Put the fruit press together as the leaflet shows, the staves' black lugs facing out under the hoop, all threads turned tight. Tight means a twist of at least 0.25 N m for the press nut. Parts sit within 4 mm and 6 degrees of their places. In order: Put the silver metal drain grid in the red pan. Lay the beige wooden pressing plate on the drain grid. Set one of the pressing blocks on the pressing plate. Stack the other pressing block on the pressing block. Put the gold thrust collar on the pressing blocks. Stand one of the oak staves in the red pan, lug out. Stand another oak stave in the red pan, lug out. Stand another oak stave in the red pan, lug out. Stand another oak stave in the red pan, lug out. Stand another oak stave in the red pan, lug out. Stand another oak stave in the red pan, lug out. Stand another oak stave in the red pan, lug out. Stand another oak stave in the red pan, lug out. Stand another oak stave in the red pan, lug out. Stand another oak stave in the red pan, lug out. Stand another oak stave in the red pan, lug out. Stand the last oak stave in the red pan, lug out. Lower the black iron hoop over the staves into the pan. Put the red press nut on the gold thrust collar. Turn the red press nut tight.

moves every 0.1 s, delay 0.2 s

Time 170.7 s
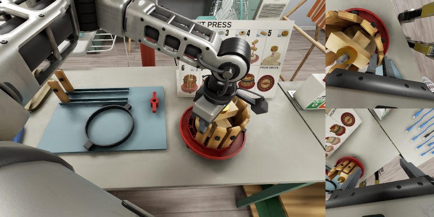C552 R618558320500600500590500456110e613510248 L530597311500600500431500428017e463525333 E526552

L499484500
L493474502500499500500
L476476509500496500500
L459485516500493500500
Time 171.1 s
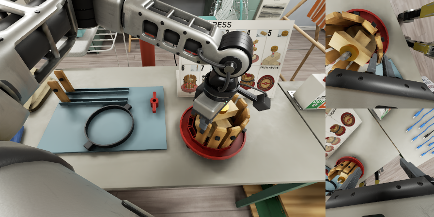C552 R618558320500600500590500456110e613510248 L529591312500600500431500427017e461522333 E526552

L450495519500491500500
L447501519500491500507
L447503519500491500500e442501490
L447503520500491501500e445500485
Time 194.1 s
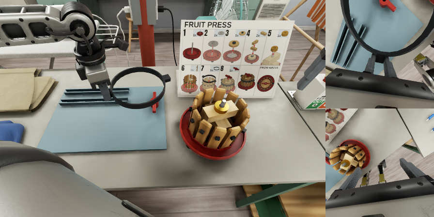C552 R584559305500600500590500456110e616506240 L462589342499600499526499403024e397527311 E526552

R465501485e496495505 L552483527501536499500
R465501484e495496507 L554482521501536499500
R465502484e494494508 L557482514500535499500
R466504485500500500460 L559482508500535499500
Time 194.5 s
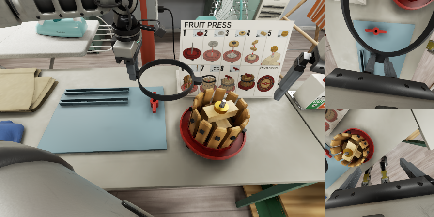C552 R569560298500600500590500456110e614504242 L484582354499600499473499404024e418524326 E526552

R469510486500500500460 L562483501500536499500
R473517488500500501460 L563484496501535499500e557489511
R483523492500500501460 L565485491501535499500
R492524496500500500460 L564491488500534499500
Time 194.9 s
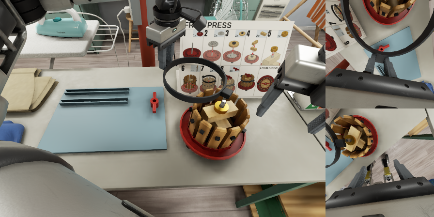C552 R555565292500600500590500456068e611503247 L510575355499600500428499430024e442520333 E526552

R498515499500500500461 L556511489499529499500
L544529491500523499500
R500500501 L526535495500514499500
L510530497
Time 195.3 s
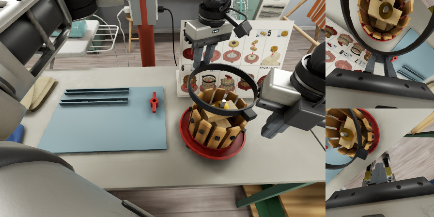C552 R553571291500600500590500456000e611506249 L534578350499600500405499467024e464522333 E526552

L501518500
hold
L500500500500500500500
hold
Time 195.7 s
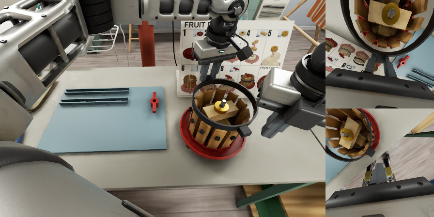C552 R553571292500600500590500456000e611506249 L537587350500600500404500472024e467527332 E526552

hold
L499500500499500500500
hold
hold
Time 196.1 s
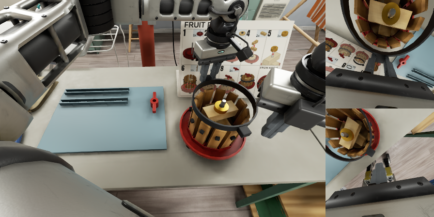C552 R553571292500600500590500456000e611506249 L537587350500600500404500472024e467526332 E526552

R499507506
R497515512
R495521516 L500501500
R495524517 L500503500
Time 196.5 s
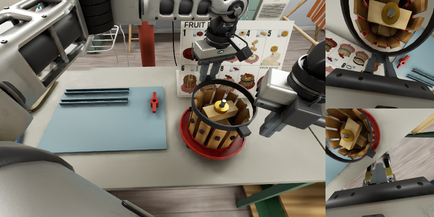C552 R553574294500600500590500456000e610508252 L536587350500600500404500472024e467527332 E526552

R496523514e493510513 L500505499
R497520509e494507510 L500505499
R498515505 L500506499
R499513502 L500506500
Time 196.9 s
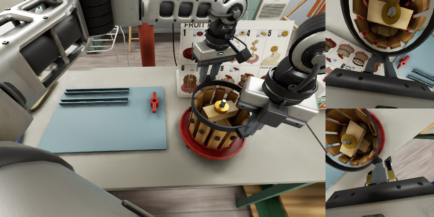C552 R551584300500600500590500456000e607512257 L536589350500600500404500472024e467527332 E526552

R500512500 L500507500
R500511500 L500507500
R500510500 L500508499
R500510500 L500509499
